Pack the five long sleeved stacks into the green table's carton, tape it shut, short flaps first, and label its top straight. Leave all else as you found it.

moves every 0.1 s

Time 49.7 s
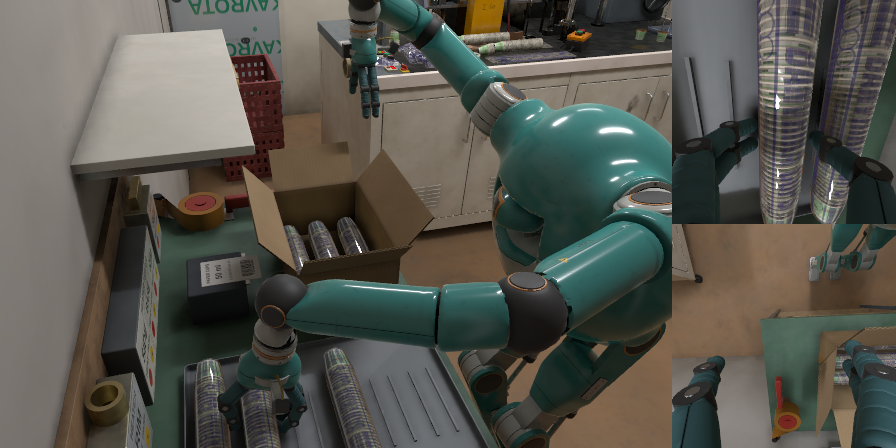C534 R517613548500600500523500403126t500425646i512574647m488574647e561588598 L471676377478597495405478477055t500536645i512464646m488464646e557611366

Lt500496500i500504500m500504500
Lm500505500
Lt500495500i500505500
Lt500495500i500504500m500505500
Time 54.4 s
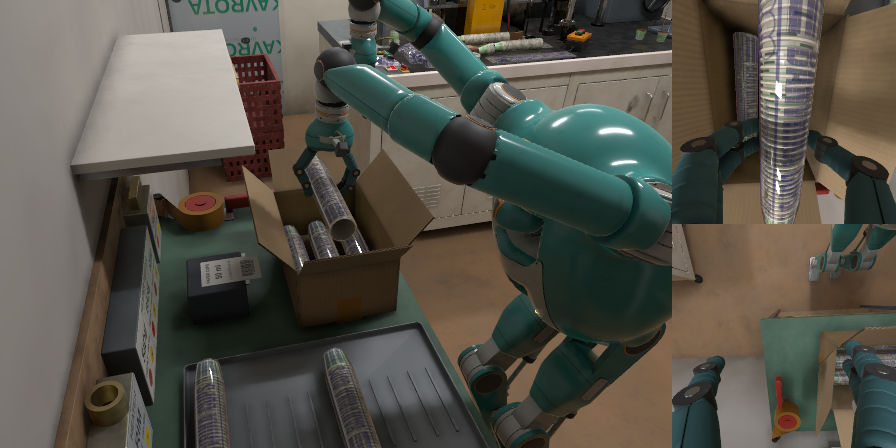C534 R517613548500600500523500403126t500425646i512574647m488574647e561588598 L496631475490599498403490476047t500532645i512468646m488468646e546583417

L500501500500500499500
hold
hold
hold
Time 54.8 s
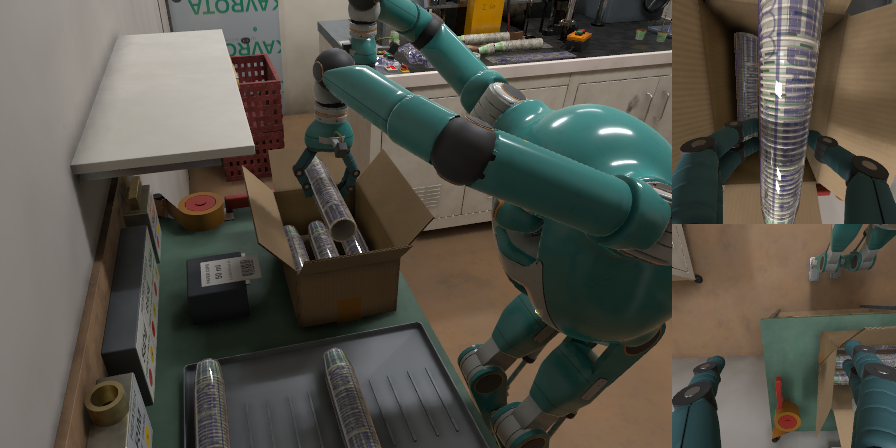C534 R517613548500600500523500403126t500425646i512574647m488574647e561588598 L496632475491600498403491476047t500532645i512468646m488468646e546584417

L498511499500500501500
L495525498500500503500
L493538497499501504500
L492545497499501504500
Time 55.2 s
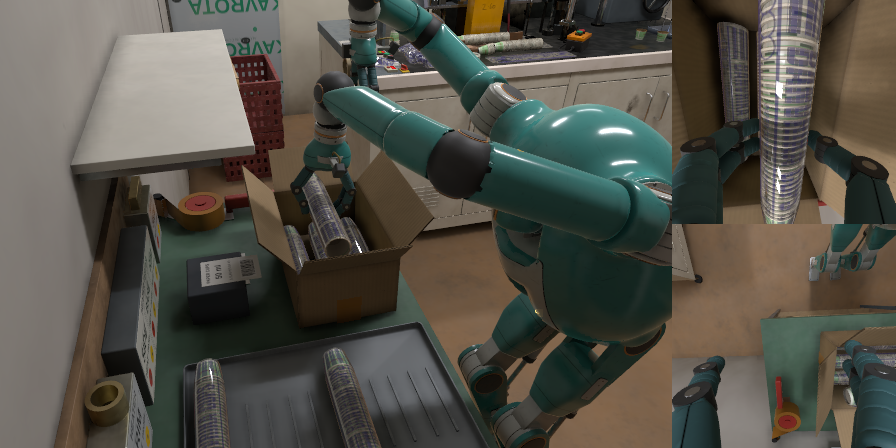C534 R517613548500600500523500403126t500425646i512574647m488574647e561588598 L494641474487599497404487477047t500532645i512468646m488468646e545588415

L493545498
L493541498499500502500
L495531499
L497523499
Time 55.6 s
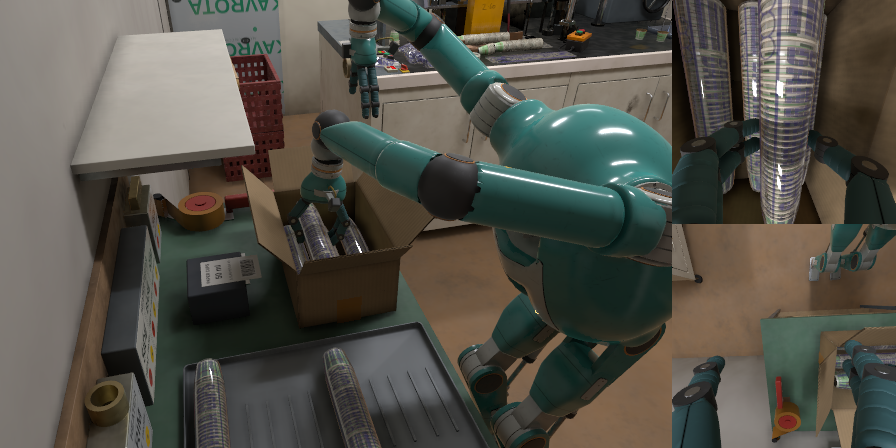C534 R517613548500600500523500403126t500425646i512574647m488574647e561588598 L491658473484599496404484477047t500532645i512468646m488468646e542596414

L497516499
L498514499
L499508500
hold
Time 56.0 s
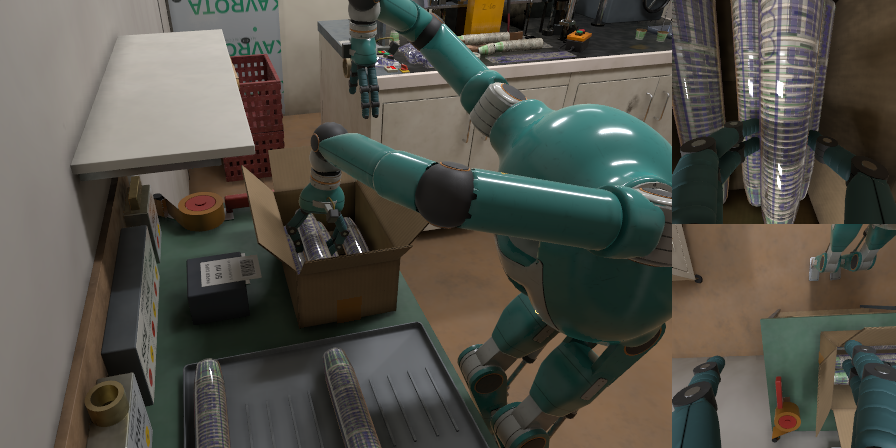C534 R517613548500600500523500403126t500425646i512574647m488574647e561588598 L490664473484599496404484477047t500532645i512468646m488468646e542599414

hold
hold
Lt500495499i500504499m500504499
Lt500499500i500501500m500501500
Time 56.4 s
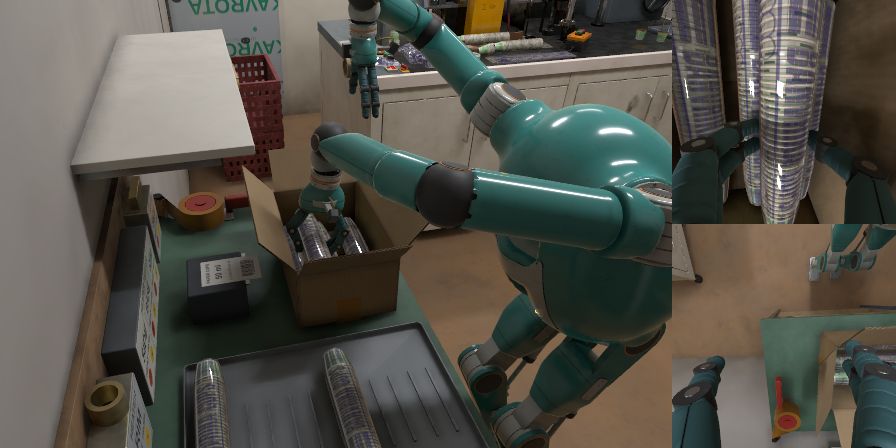C534 R517613548500600500523500403126t500425646i512574647m488574647e561588598 L490664473484599496404484477047t500532645i512468646m488468646e542599414

Lt500501500i500499500m500499500
Lt500502500i500497500m500497500
Lt500503500i500496500m500496500
Li500497500m500497500
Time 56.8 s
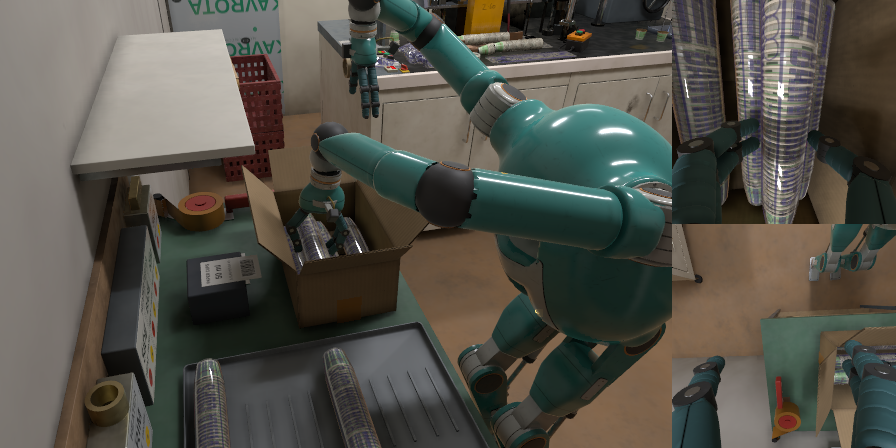C534 R517613548500600500523500403126t500425646i512574647m488574647e561588598 L490664473484599496404484477053t500535645i512465646m488465647e542599414

Li500499500m500499500
Lt500502500
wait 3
L502488500
L504474501
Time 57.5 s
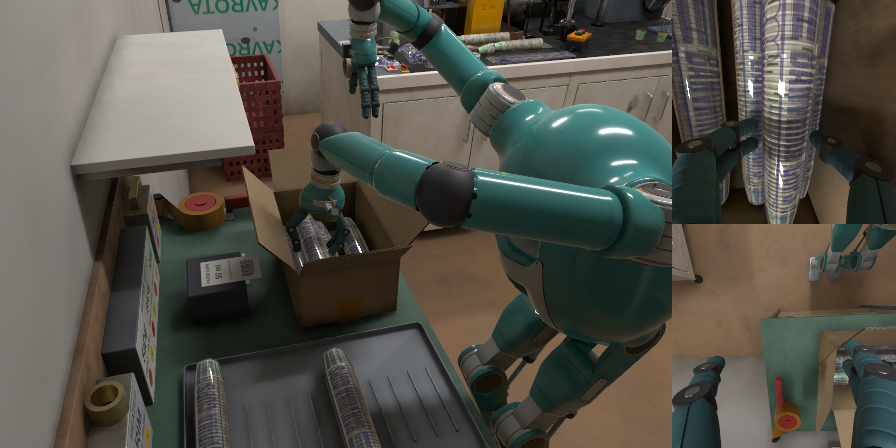C534 R517613548500600500523500403126t500425646i512574647m488574647e561588598 L491662473484599496404484477056t500537645i512464646m488464647e542598413

L506462500501500499500
L508457498501500497500
L509451495501500495500
L510448493501500493500
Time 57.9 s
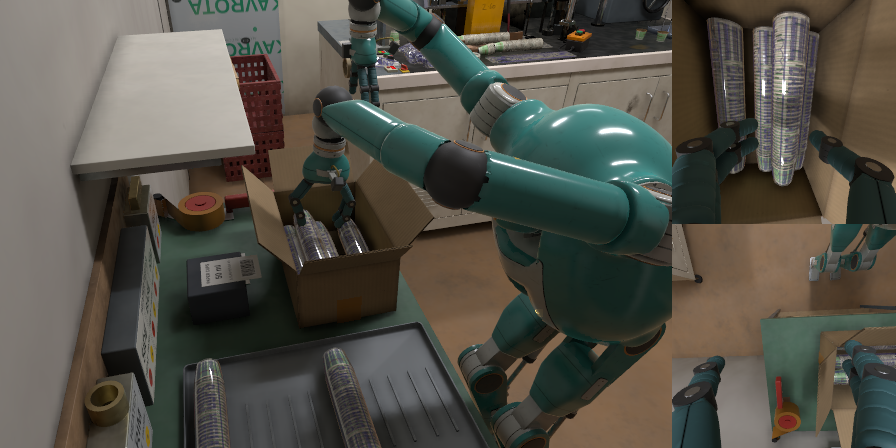C534 R517613548500600500523500403126t500425646i512574647m488574647e561588598 L494644472488599497403488477056t500537645i512464646m488464647e544589413

L511448487502500493500
L511452479502500494500
L508462466e510480477
L505474455
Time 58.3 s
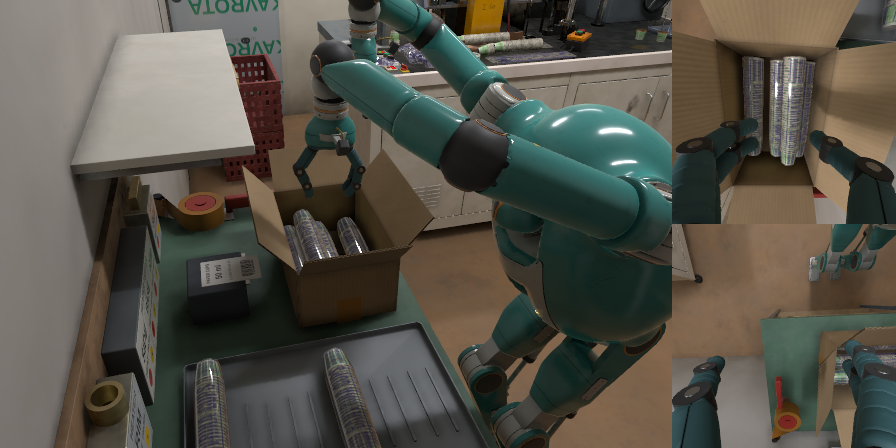C534 R517613548500600500523500403126t500425646i512574647m488574647e561588598 L498624463496600500403496477056t500537645i512464646m488464647e548580407

L503487448499500501500
L501497444499500503500
L500502444499500504500
L500502444498500504500
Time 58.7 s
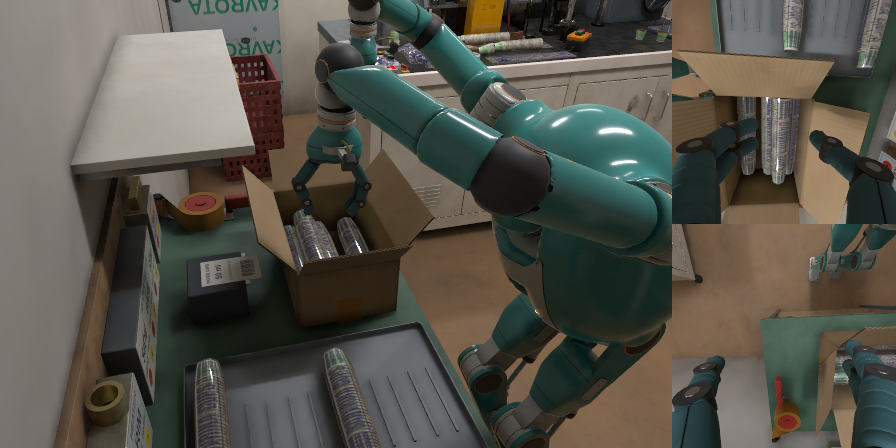C534 R517613548500600500523500403126t500425646i512574647m488574647e561588598 L499621440492600499403492477056t500537645i512464646m488464647e554579387

L500502445498500504500
L499501445499500504500
L498503445499500504500
L496505445499500504500
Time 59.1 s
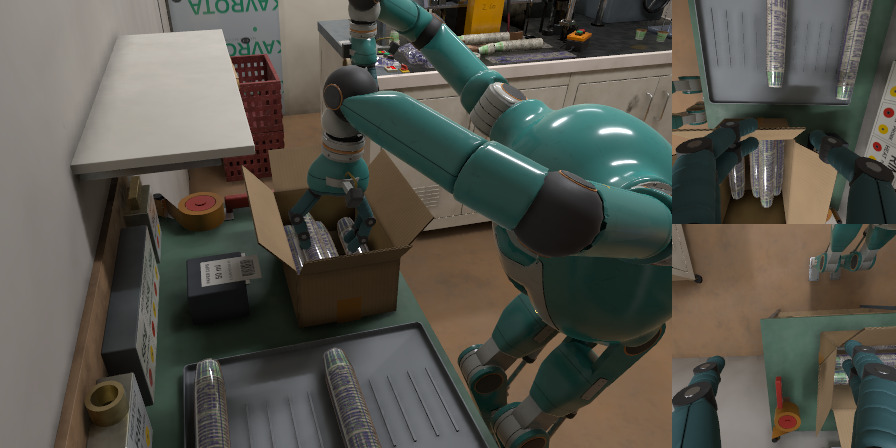C534 R517613548500600500523500403126t500425646i512574647m488574647e561588598 L498622416485599497404485477056t500537645i512464646m488464647e563581370

L490511447498500505500e518507474
L484517452498500505500
L477526460498499505500
L471532467499499505500
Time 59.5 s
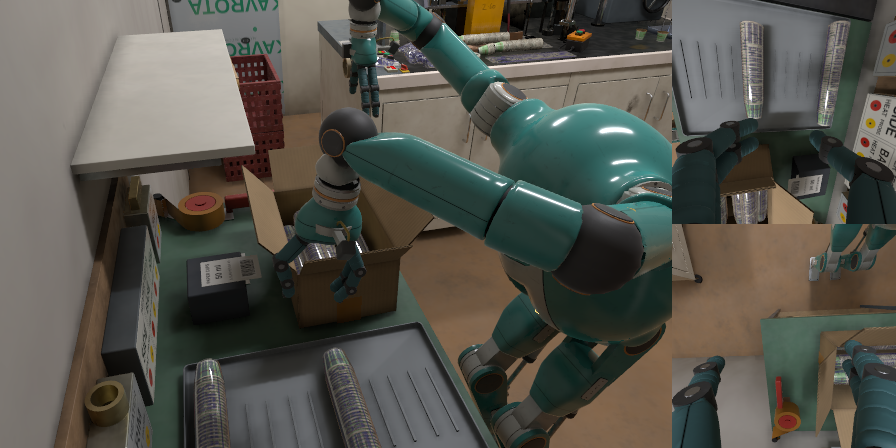C534 R517613548500600500523500403126t500425646i512574647m488574647e561588598 L491629395478597495405478477056t500537645i512464646m488464647e568586361

L467535472499500505500
L465536476499500505500
L465537477498500505500
L465536478498500505500
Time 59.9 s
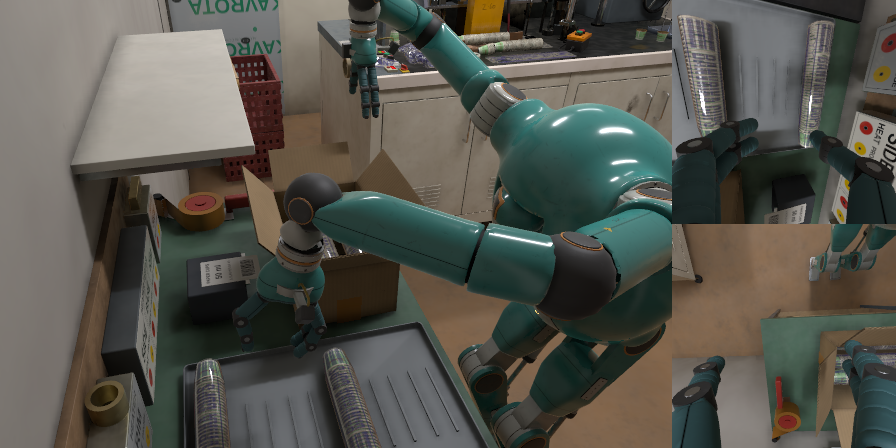C534 R517613548500600500523500403126t500425646i512574647m488574647e561588598 L477644384472596493407471477056t500537645i512464646m488464647e563595362

L465536478499500505500
L466535479499500504500
L474527483499500504500
L482518490
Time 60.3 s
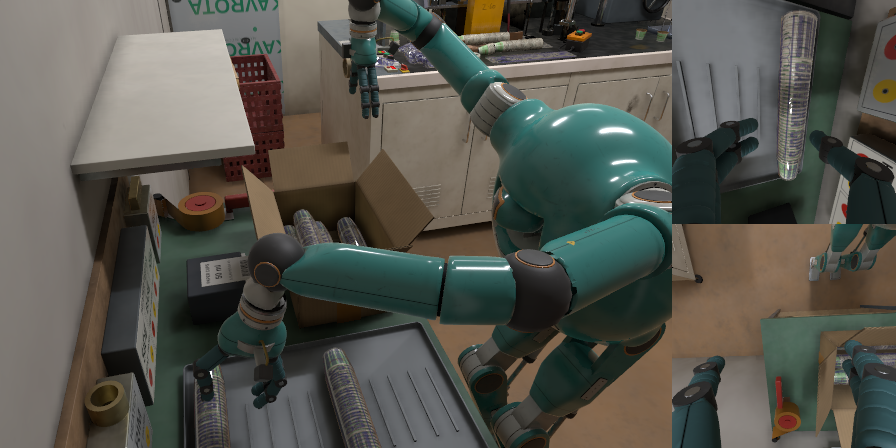C534 R517613548500600500523500403126t500425646i512574647m488574647e561588598 L463659375467594492409466478056t500537645i512464646m488464647e557605367

L490509495
L495504498500500501500
L498501499
L499501500
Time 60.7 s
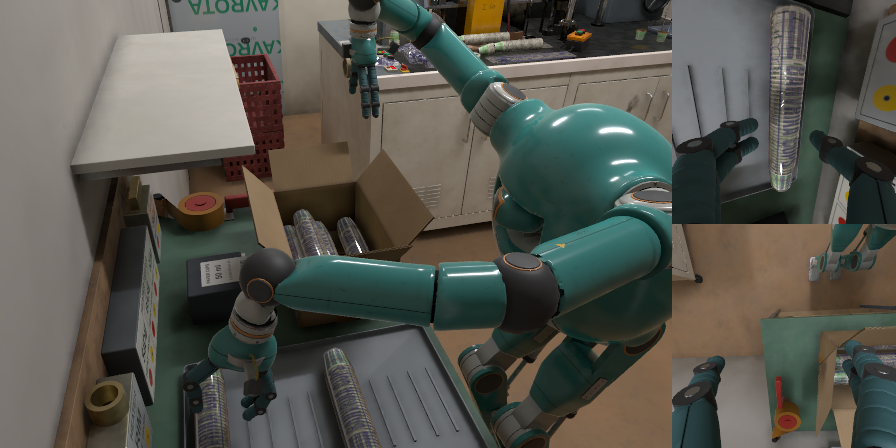C534 R517613548500600500523500403126t500425646i512574647m488574647e561588598 L460661373465593492409464478056t500537645i512464646m488464647e555607369

hold
hold
hold
L495510500
L489519500500499500500
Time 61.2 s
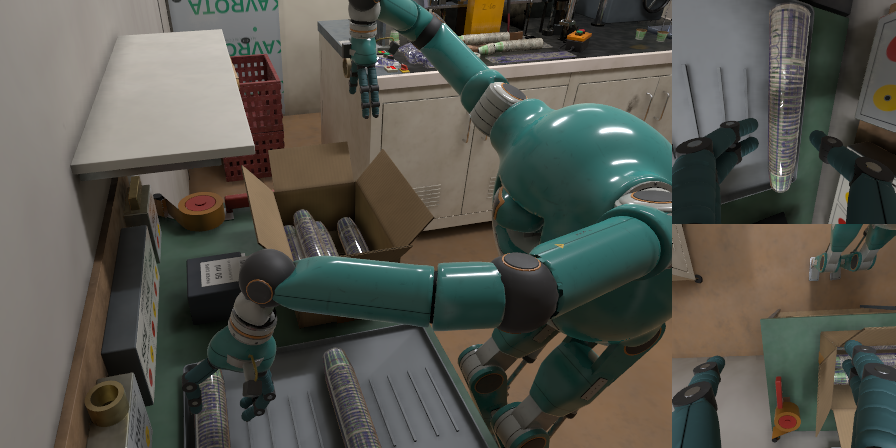C534 R517613548500600500523500403126t500425646i512574647m488574647e561588598 L459663373465593492409464478056t500537645i512464646m488464647e554608370

L488525500
L489524499
L491523498
L493518498
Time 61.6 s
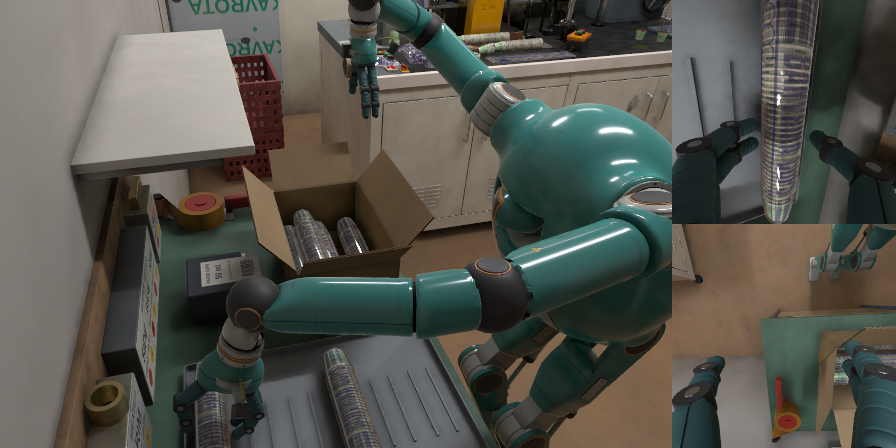C534 R517613548500600500523500403126t500425646i512574647m488574647e561588598 L455672373466594492409465477056t500537645i512464646m488464647e549615377

L496511499
hold
hold
hold
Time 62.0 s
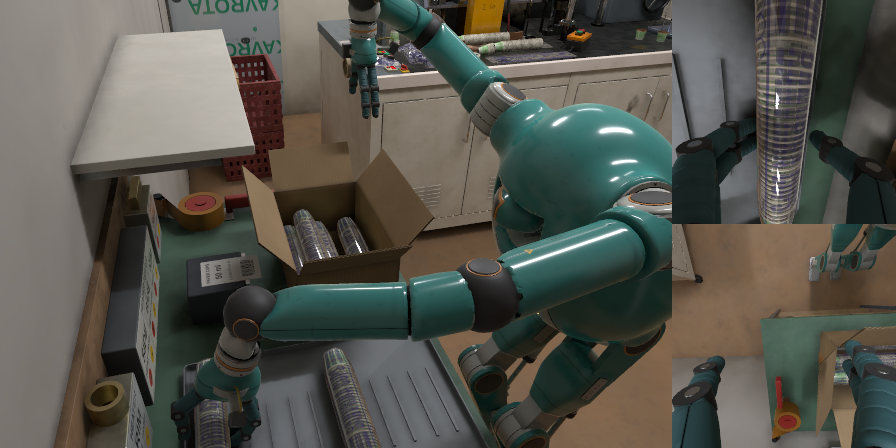C534 R517613548500600500523500403126t500425646i512574647m488574647e561588598 L453676372465593492409464477056t500537645i512464646m488464647e548616379

hold
Lt500497500i500502500m500502500
Lt500495500i500505500m500505500
Lt500495500
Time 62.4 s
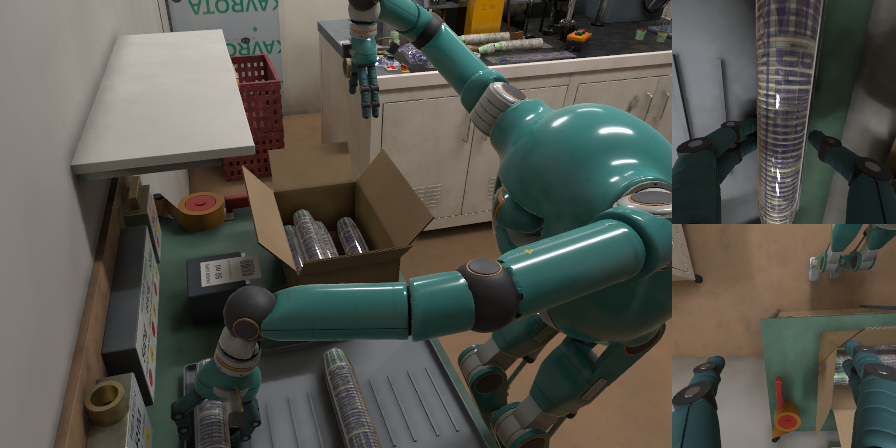C534 R517613548500600500523500403126t500425646i512574647m488574647e561588598 L453676372465593491409464477054t500536646i512465646m488465647e549616379

Lt500495500i500505500m500505500
Lt500498500i500505500m500505500
Lt500498500i500501500m500502500
Lt500494498i500503499m500504499
Lt500490498i500505499m500506499
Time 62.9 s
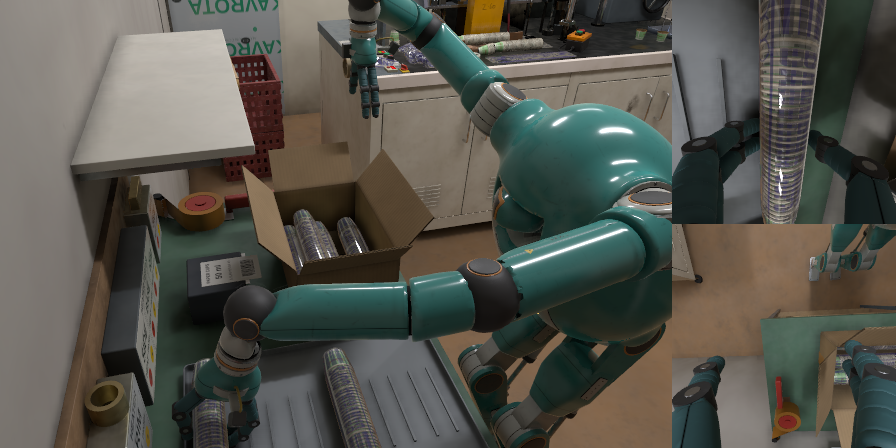C534 R517613548500600500523500403126t500425646i512574647m488574647e561588598 L453676372465593491409464477047t500532645i512468647m488468647e549616379

Li500506499
Lt500491498i500507499m500507499
hold
Lm500508498
hold
L500499500
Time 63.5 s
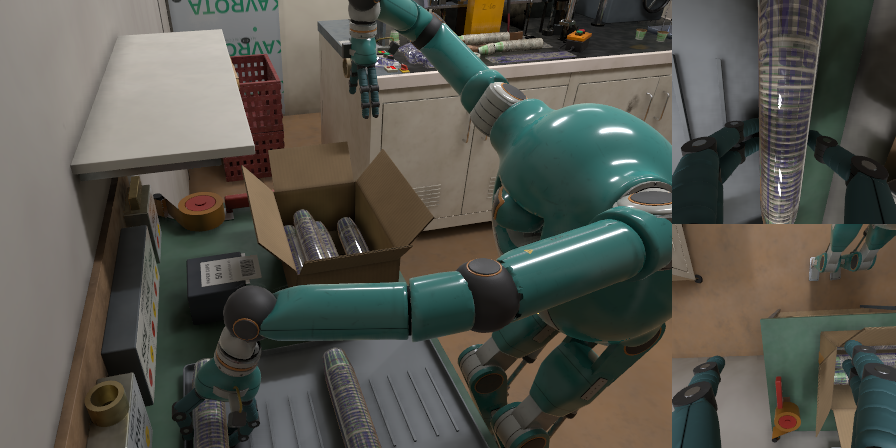C534 R517613548500600500523500403126t500425646i512574647m488574647e561588598 L453676372465593491409464477046t500531645i512468647m488469646e549616379

L504491499
L509479497
L516470496
L522466497500500499500
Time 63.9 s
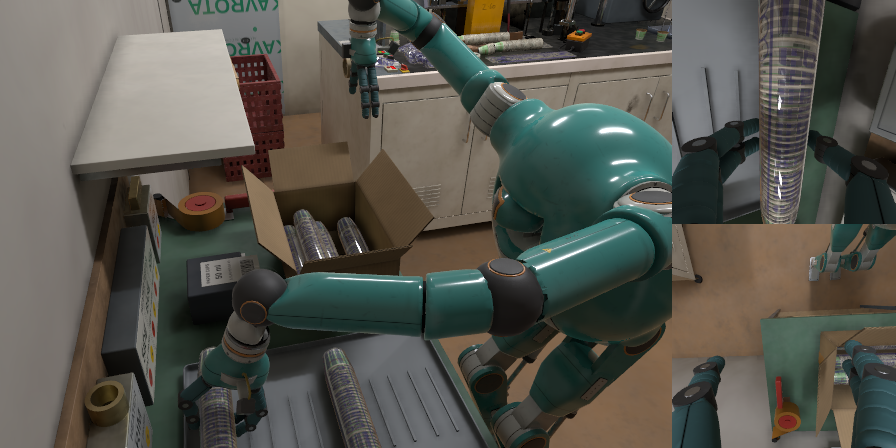C534 R517613548500600500523500403126t500425646i512574647m488574647e561588598 L458666371465593491410464477046t500531645i512468647m488469646e552611372

L528463500500500498500
L534462503501500497500e524472474
L537462505502500496500e526472477
L538463506502500495500
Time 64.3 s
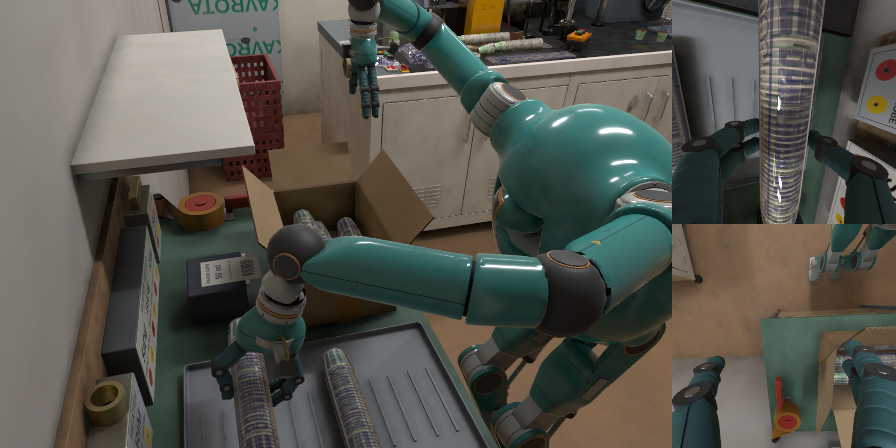C534 R517613548500600500523500403126t500425646i512574647m488574647e561588598 L471652372468595492408467477046t500531645i512469647m488469646e563600361

L538462506501500496500
L538462505501501496500
L538462505501501495500
L538462506501500495500
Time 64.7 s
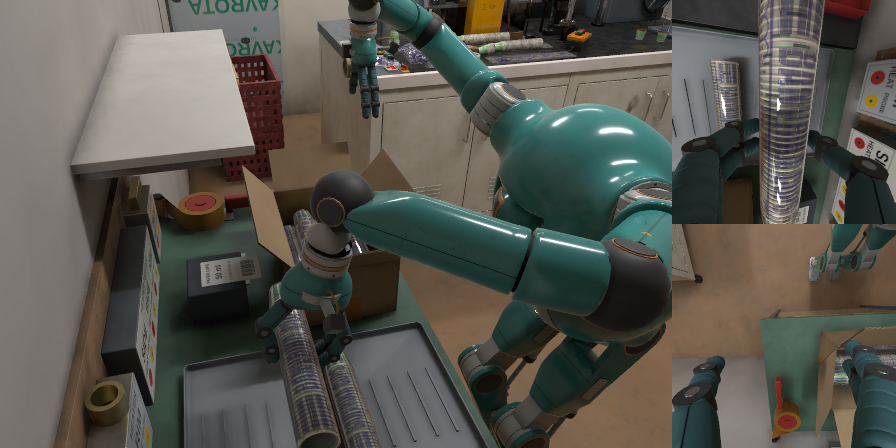C534 R517613548500600500523500403126t500425646i512574647m488574647e561588598 L488636374474596493407473477046t500531645i512469647m488469646e573591354

L537462508501500496500
L536463509502500496500
L531467520502500495500
L525473533501500494500
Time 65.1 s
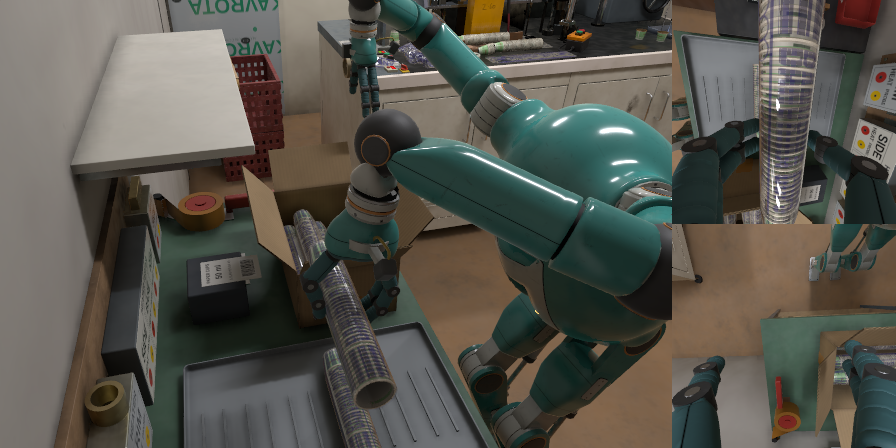C534 R517613548500600500523500403126t500425646i512574647m488574647e561588598 L504619381480598495405480476046t500531645i512469647m488469646e581585352

L513484544501500495500
L503494551501500495500e480489521
L497500553501500495500e475490526
L495500554501500496500
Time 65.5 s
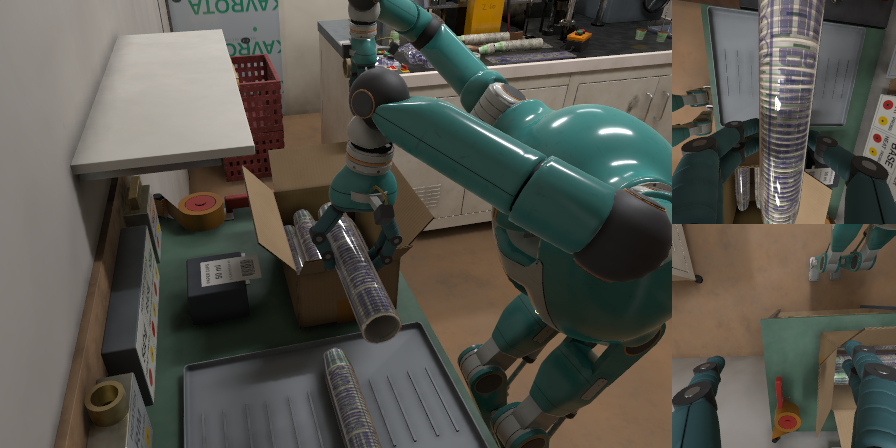C534 R517613548500600500523500403126t500425646i512574647m488574647e561588598 L506617403487599496404487476046t500531645i512469647m488469646e573580360

L495501553502500497500
L496502554502500497500
L495501553501500496500
L495501553501501496500
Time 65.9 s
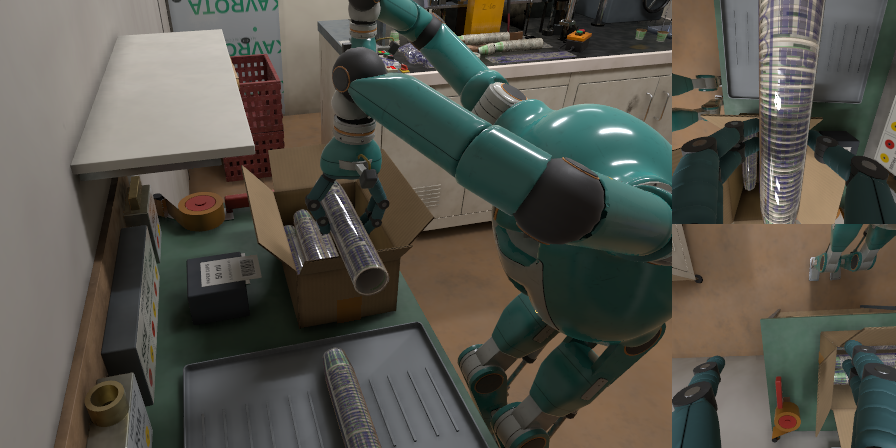C534 R517613548500600500523500403126t500425646i512574647m488574647e561588598 L505617423492600498403492476046t500531645i512469647m488469646e562578374

L496502554501501497500
L496502553501500497500
L496501553501500497500
L495501553502500497500
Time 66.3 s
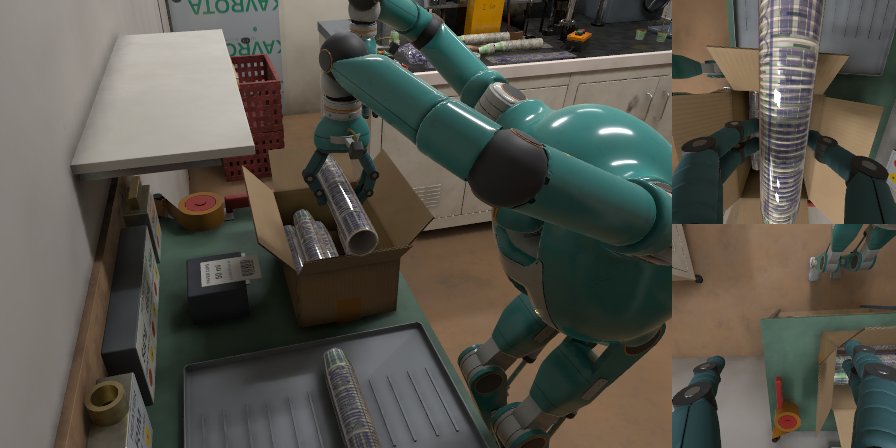C534 R517613548500600500523501403126t500425646i512574647m488574647e561588598 L503618449498600499403498477046t500531645i512469647m488469646e553577392

L495502553502500497500
L496505552501500496500
L496513547501500496500
L496524538501500497500
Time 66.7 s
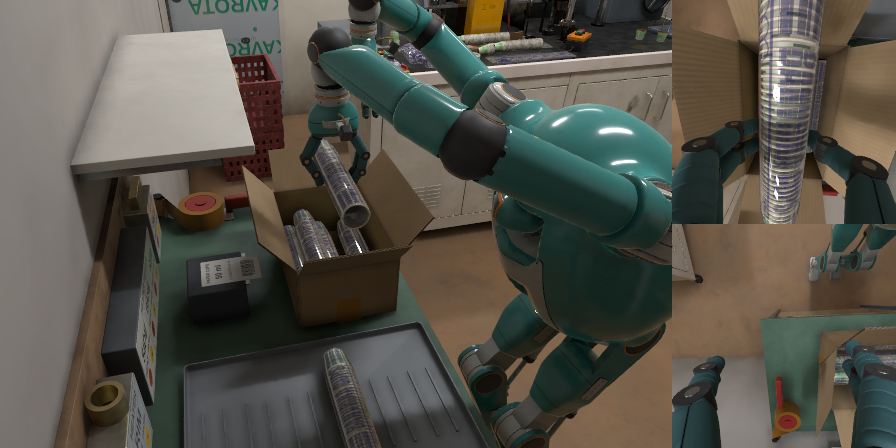C534 R517613548500600500523500403126t500425646i512574647m488574647e561588598 L502621469503600501403503476046t500531645i512469647m488469646e548580413

L497527523501500497500
L498522511
L499514504
L500508501
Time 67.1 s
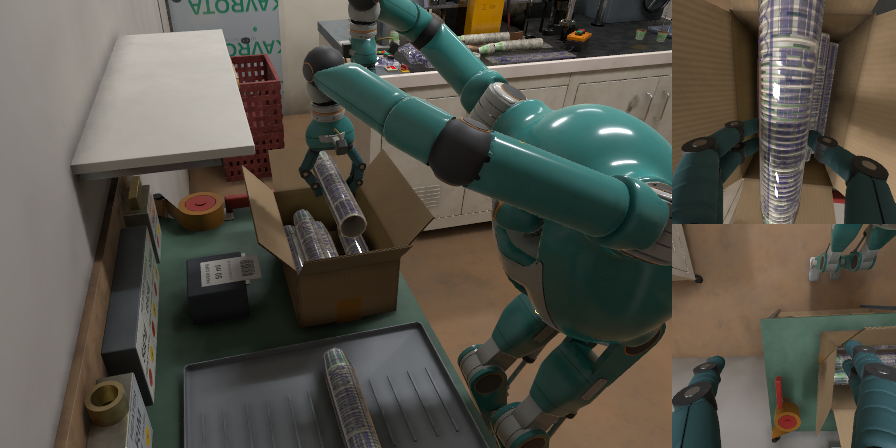C534 R517613548500600500523500403126t500425646i512574647m488574647e561588598 L501631476506600501403506476046t500531645i512469647m488469646e546585419

L500503501501500500500
L499501500
L500500500
hold
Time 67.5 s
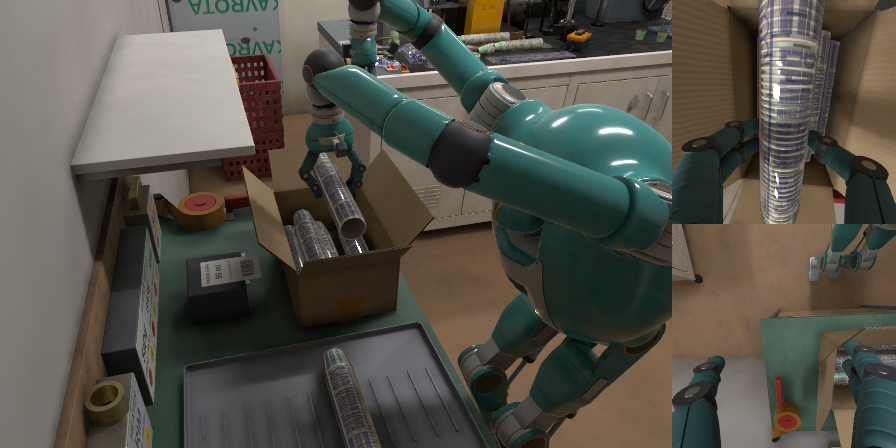C534 R517613548500600500523500403126t500425646i512574647m488574647e561588598 L501631476506600502403507476046t500531645i512469647m488469646e546586419

L500500500
hold
L500501500
L502510500500500499500
L505522501500500498500e497507496
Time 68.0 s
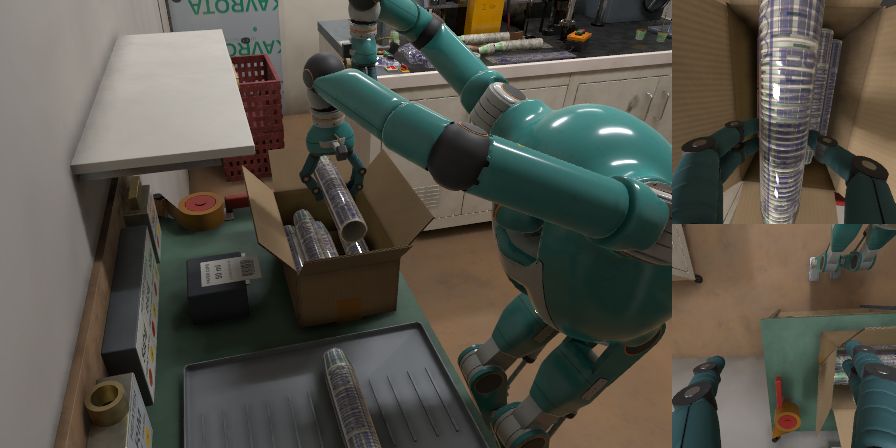C534 R517613548500600500523500403126t500425646i512574647m488574647e561588598 L501634476507600502403507476046t500531645i512469647m488469646e545586418

L507535501500500496500
L509543502501500496500
L509546502501501496500
L507544501
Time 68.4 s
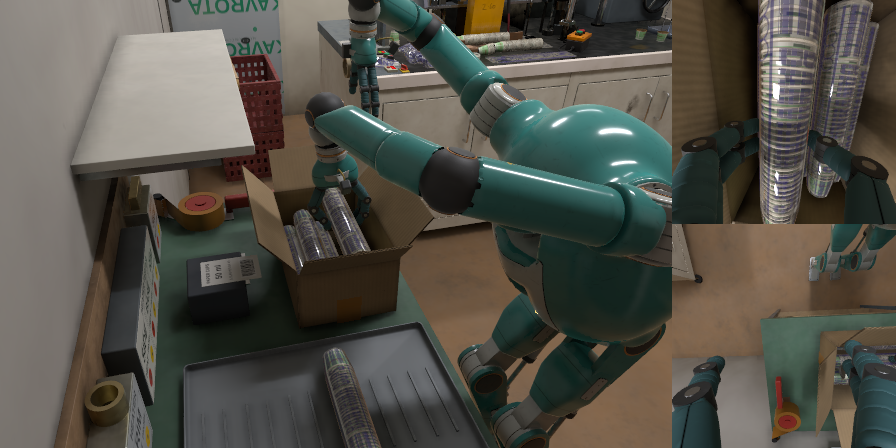C534 R517613548500600500523500403126t500425646i512574647m488574647e561589598 L505652476513599503404513477046t500531645i512469647m488469646e543594415

L505534502501500499500
L504524501
L503517500
L502515500
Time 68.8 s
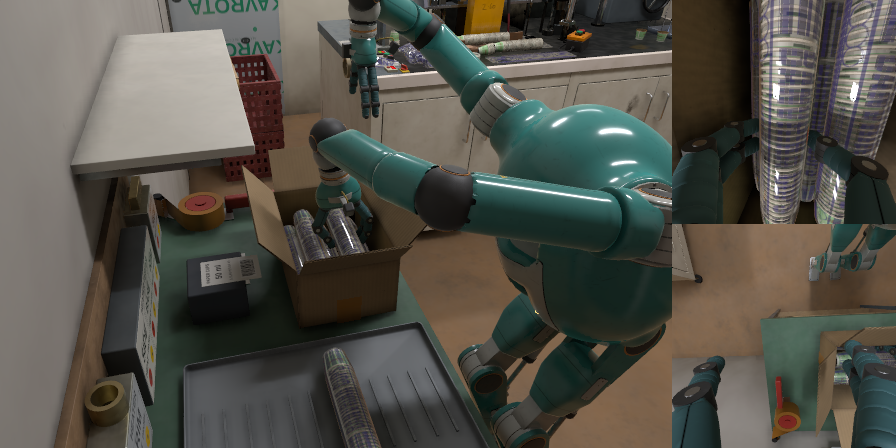C534 R517613548500600500523500403126t500425646i512574647m488574647e561588598 L507663477513599503404514477046t500531645i512469647m488469646e541600413

L501509501
L501504501
hold
hold
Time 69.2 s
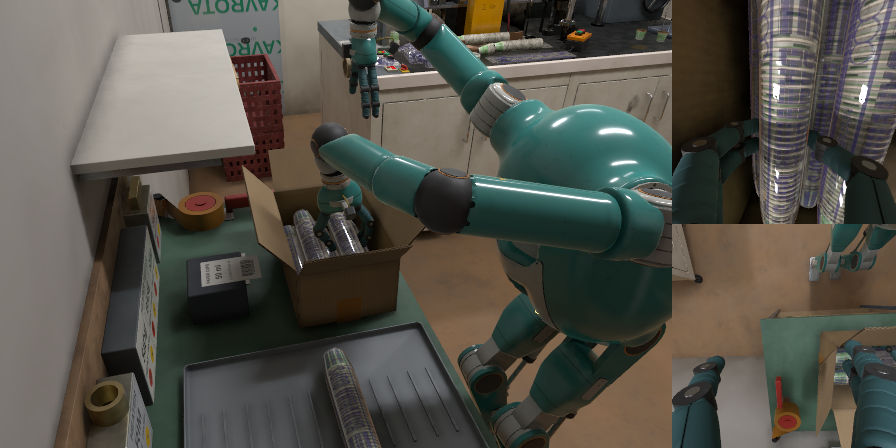C534 R517613548500600500523500403126t500425646i512574647m488574647e561588598 L507665477513599503404513477046t500531645i512469647m488469646e541602413

Lt500492499m500506499
Lt500496500i500503500m500503500
Lt500501500i500499500m500499500
Lt500502500i500498500m500498500
Lt500503500i500497500m500497500
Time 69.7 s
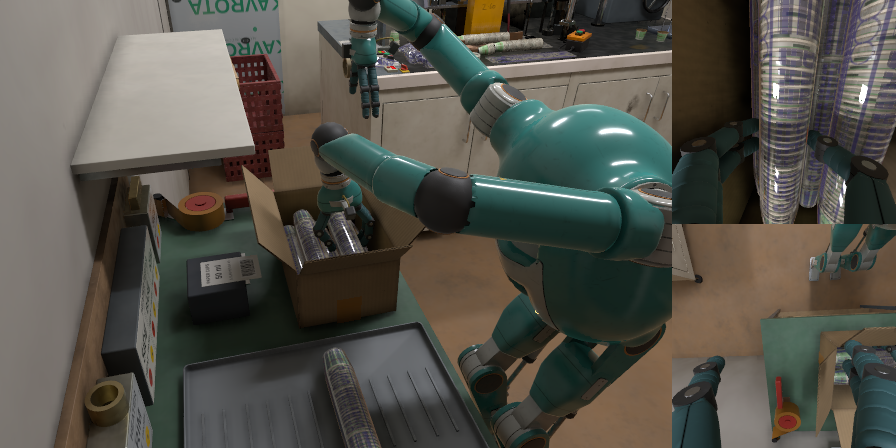C534 R517613548500600500523500403126t500425646i512574647m488574647e561588598 L507664477513599503404513477048t500532646i512467647m488467647e541601413

Lt500504500i500497500m500497500
hold
Lt500504500m500499500
hold
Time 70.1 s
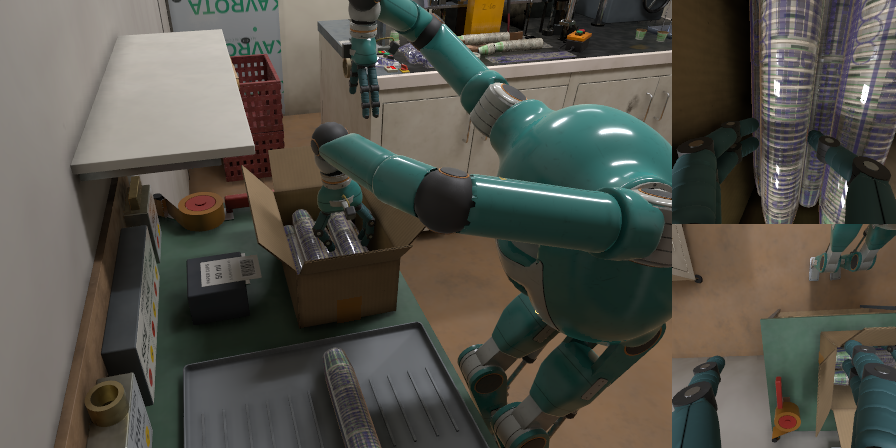C534 R517613548500600500523500403126t500425646i512574647m488574647e561588598 L507664477513599503404513477053t500534645i512464647m488464647e541601413

Lt500504500
hold
hold
hold
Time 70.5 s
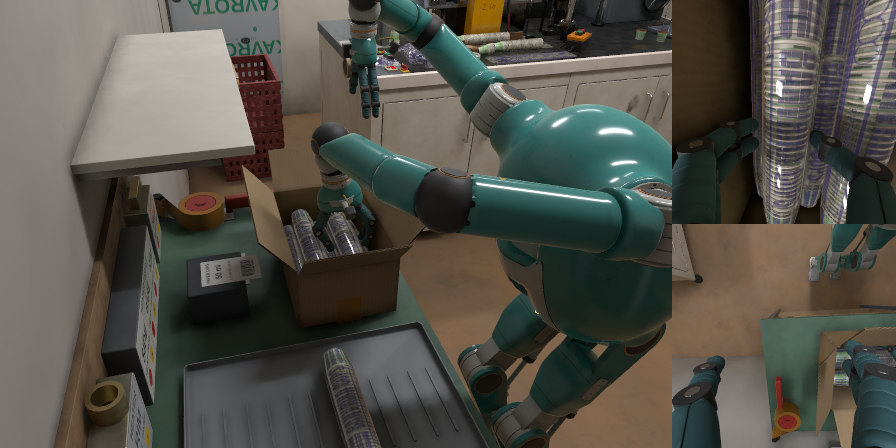C534 R517613548500600500523500403126t500425646i512574647m488574647e561589598 L507664477513599503404513477055t500536645i512464647m488464647e541601413

hold
hold
L498495499
L497487499t500503500
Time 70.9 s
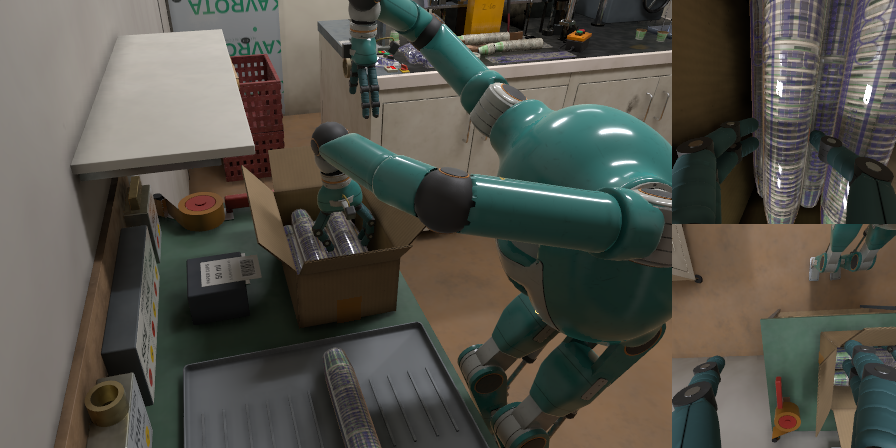C534 R517613548500600500523500403126t500425646i512574647m488574647e561589598 L507664477513599503404513477056t500537645i512464647m488464647e541601413

L497480499t500502499
L498476500t500501499
L497477500t500499500
L498482500
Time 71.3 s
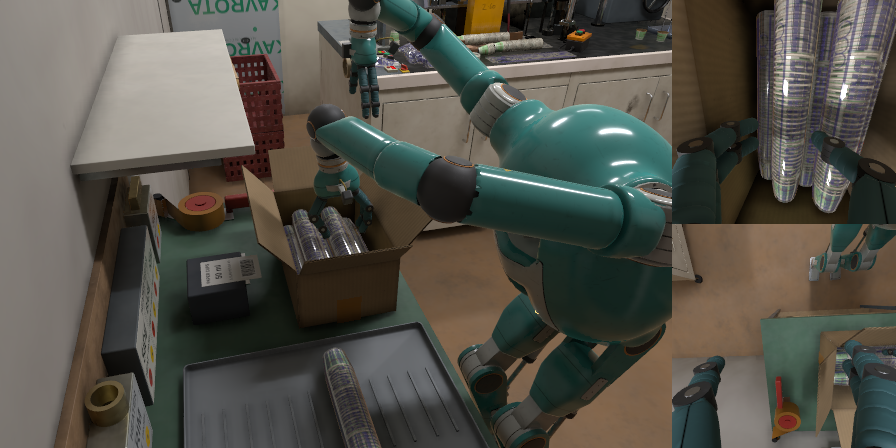C534 R517613548500600500523500403126t500425646i512574647m488574647e561588598 L505654477513599504404514477057t500539645i512464647m488464647e542597414

L499489500
hold
hold
R494505496500501500500 L499492499500504500500t500501500i500498500m500498500
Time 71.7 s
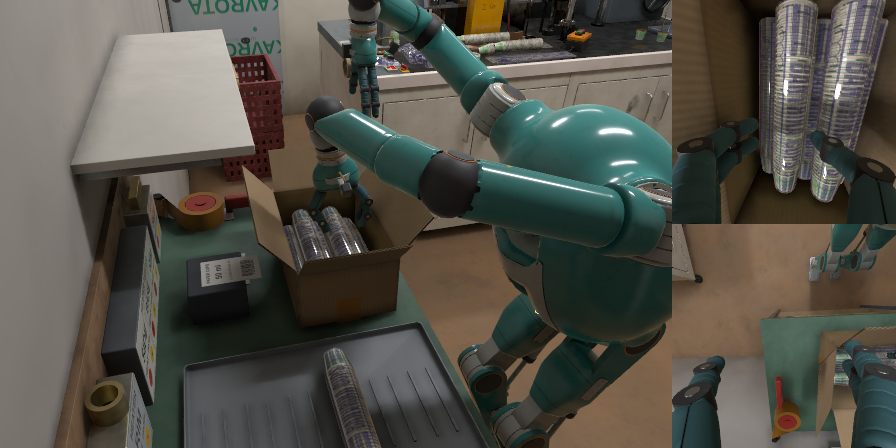C534 R517613548500600500523500403126t500425646i512574647m488574647e561589598 L505652477513599504404514477056t500538645i512464647m488464647e542595414

R487510491500502500500 L498483498500509501500t500510500i500490500m500489500
R481515487499504499500e488495492 L498474497500514502500t500518500i500481500m500481500
R478517485499504500500 L498470496500517502500t500526500i500475500m500475500
R481514487500504501500 L498467496500518502500t500527500i500475500m500476500
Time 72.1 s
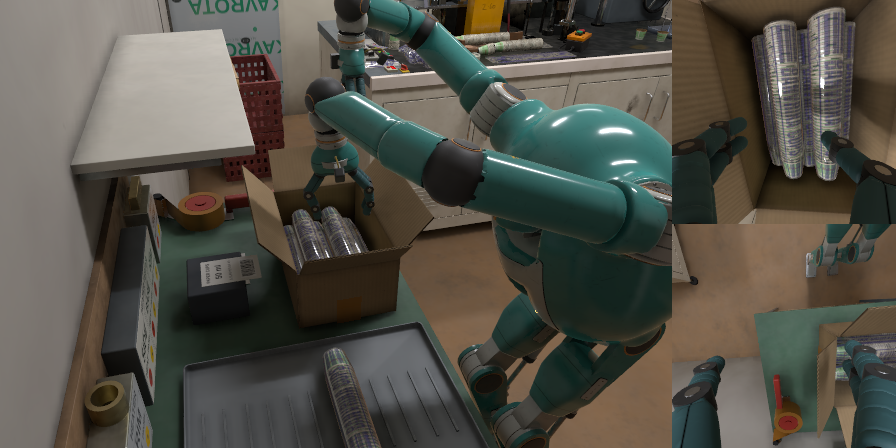C534 R509619543500600500519500402126t500425646i512574647m488574647e556587595 L504641475511599501401511496090t500554646i512447647m488447647e544590416

R487511491500503500500 L498467496500518502500t500518501i500482500m500482500
R493505496 L500469495500518502500i500488500m500489500
R498502499 L502473493500519502500t500505499i500493499m500493499
L504477489499518502500t500504499
